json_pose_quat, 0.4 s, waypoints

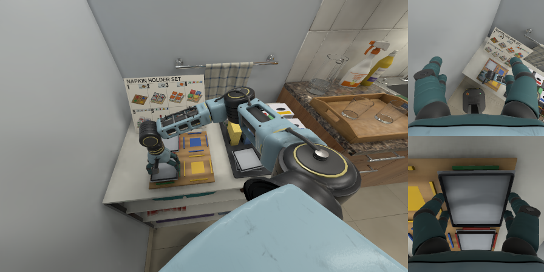R 452 -117 49, 0 0 -100, 57 82 0, 106, tips 19 -60 131, 19 62 131, -19 62 131, -19 -60 132. L 445 30 709, 64 -7 -77, -4 -100 6, 112, tips 19 66 131, 19 -66 131, -19 -66 131, -19 66 131. Base. Head -41 49. Camera 112 -53 601, 49 -44 -75, -66 -75 0
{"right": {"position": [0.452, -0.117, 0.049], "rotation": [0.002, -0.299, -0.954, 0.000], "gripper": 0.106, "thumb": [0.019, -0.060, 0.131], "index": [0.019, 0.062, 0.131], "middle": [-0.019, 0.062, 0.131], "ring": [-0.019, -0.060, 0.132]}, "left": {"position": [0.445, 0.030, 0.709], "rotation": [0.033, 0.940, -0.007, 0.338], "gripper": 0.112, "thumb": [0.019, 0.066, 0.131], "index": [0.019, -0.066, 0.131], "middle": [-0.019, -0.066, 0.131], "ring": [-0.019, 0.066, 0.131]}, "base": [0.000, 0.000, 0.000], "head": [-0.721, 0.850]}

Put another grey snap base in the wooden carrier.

{"right": {"position": [0.454, -0.118, 0.041], "gripper": 0.091, "thumb": [0.019, -0.048, 0.134], "index": [0.019, 0.042, 0.135], "middle": [-0.019, 0.043, 0.135], "ring": [-0.019, -0.042, 0.135]}, "left": {"rotation": [0.035, 0.941, -0.010, 0.337]}, "base": [0.000, 0.000, 0.001]}
